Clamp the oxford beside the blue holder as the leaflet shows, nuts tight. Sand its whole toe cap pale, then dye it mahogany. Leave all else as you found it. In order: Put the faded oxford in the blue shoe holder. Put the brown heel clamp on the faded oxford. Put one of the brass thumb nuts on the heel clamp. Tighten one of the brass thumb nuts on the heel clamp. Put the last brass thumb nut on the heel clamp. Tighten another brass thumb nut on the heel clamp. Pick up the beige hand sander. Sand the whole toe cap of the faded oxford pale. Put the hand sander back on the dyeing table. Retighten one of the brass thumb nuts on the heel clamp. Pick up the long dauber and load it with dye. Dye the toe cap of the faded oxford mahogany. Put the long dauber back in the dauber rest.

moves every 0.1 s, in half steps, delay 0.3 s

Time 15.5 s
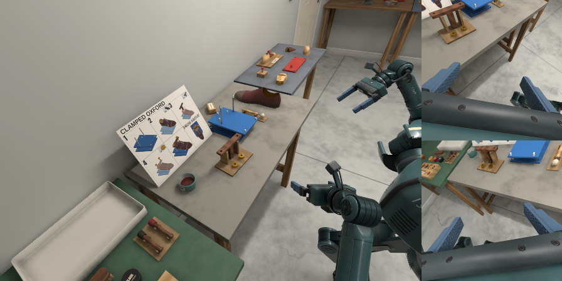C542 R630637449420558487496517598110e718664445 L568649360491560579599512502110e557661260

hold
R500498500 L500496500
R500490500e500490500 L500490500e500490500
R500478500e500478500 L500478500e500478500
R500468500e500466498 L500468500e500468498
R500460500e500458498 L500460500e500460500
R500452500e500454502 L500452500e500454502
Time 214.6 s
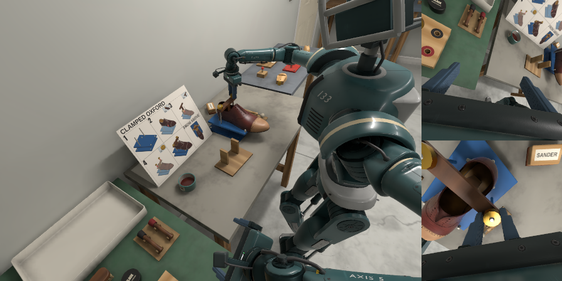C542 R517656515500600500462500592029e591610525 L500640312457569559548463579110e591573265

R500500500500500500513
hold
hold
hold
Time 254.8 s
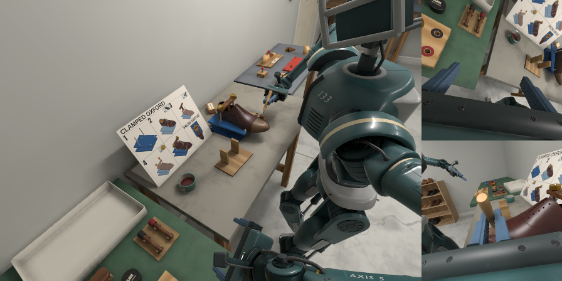C542 R556651486439500421421498561012e635592522 L500640312457569559548463579110e591573265

R489506507
R484506510
R482504512
R482504514
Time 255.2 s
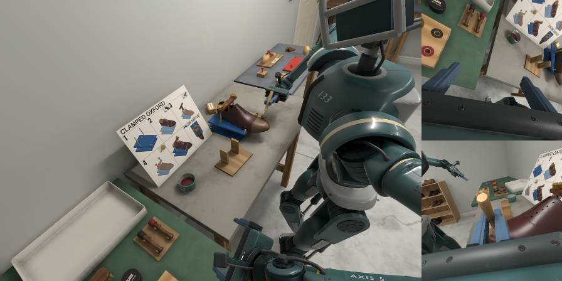C542 R557651485440500420420499560012e635592522 L500640312457569559548463579110e591573265

R480504515
R480504515
R489506507
R500508498
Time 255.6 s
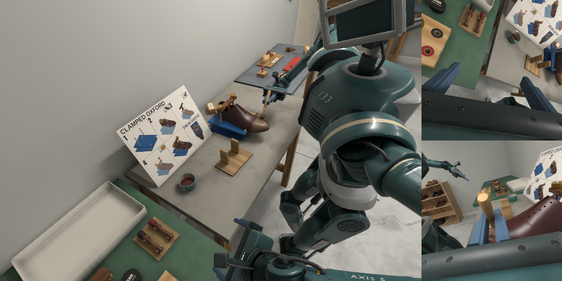C542 R555651487441500419419502559012e633592523 L500640312457569559548463579110e591573265

R505508493
R507510491
R512510488
R514512486
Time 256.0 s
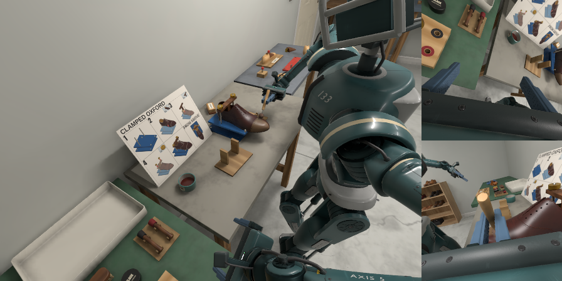C542 R554651487440500420420500560012e633592523 L500640312457569559548463579110e591573265

R514512484
R514512484
R505510491
R496508501
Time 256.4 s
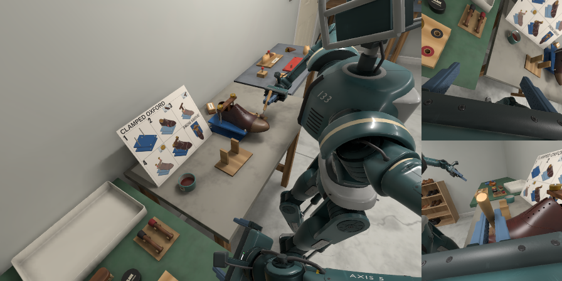C542 R557651485439500421421498561012e635591522 L500640312457569559548463579110e591573265

R489506507
R486506510
R484504512
R482504516
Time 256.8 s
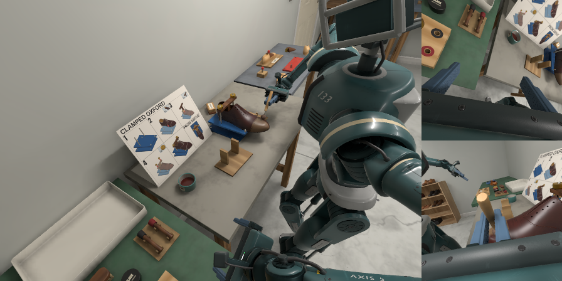C542 R557651485440500420420500560012e635592522 L500640312457569559548463579110e591573265

R480504515
R482504516
R484504512
hold
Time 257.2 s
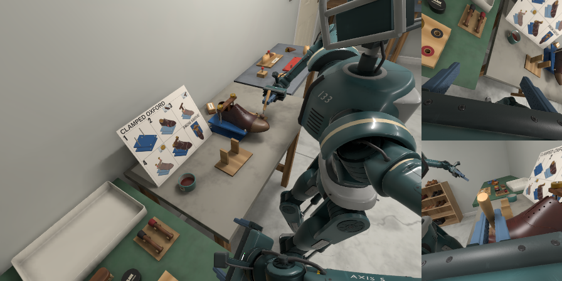C542 R555651487441500419419502559012e633592523 L500640312457569559548463579110e591573265

hold
hold
R501508496504504503500
R510508489503504505500
R516510484
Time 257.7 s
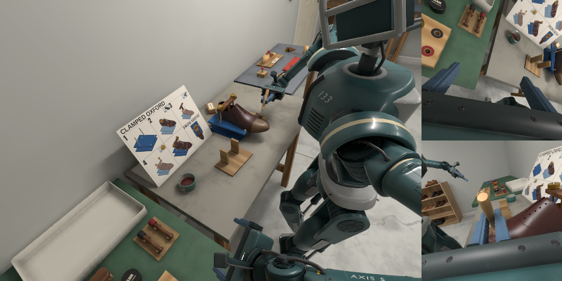C542 R554651488441500419419502559012e632593523 L500640312457569559548463579110e591573265

R519510478
R522510475e513500496
R519510476
R519508478
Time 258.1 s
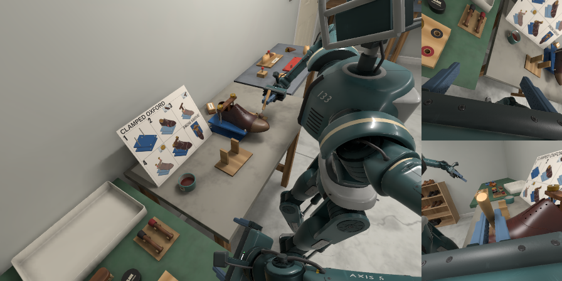C542 R555651487439499421421498561012e633592523 L500640312457569559548463579110e591573265

R519508480
R517510480
R517512478
R515512480
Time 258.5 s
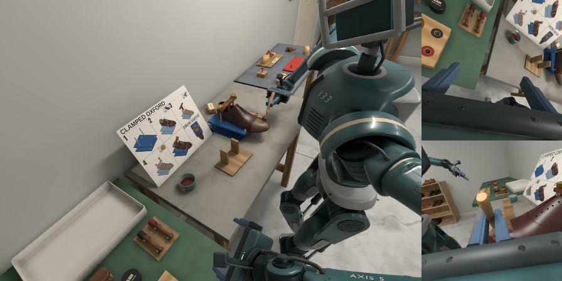C542 R559652482439499420420498561012e636592522 L500640312457569559548463579110e591573265

R515516480
R511518479
R506516485
R501508496
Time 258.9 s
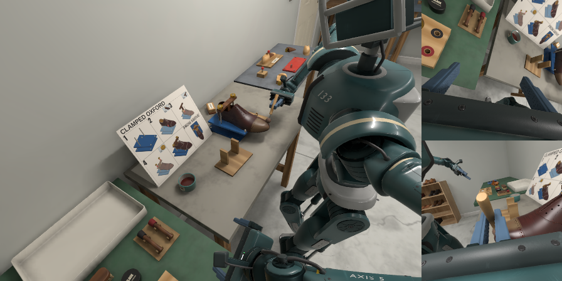C542 R563653479440499420420498561012e637591521 L500640312457569559548463579110e591573265

R493498509
R487490518
R485488522
R483490520
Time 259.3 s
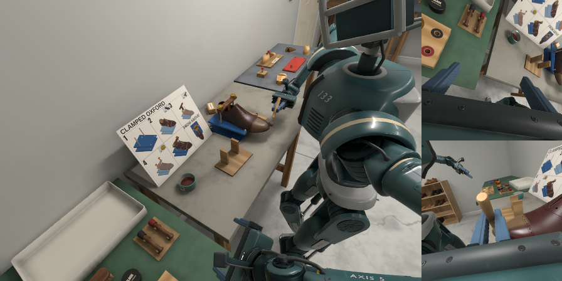C542 R565656476440499420420500560012e636592522 L500640312457569559548463579110e591573265

R481492520
R479496521
R479496521
R479498521
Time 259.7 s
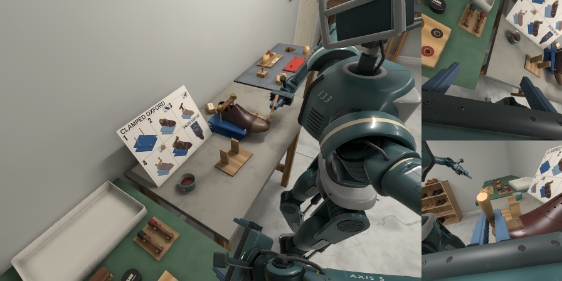C542 R562653479441500419419500559012e636591522 L500640312457569559548463579110e591573265

R477500523
R477500521
R477500521
R477500521
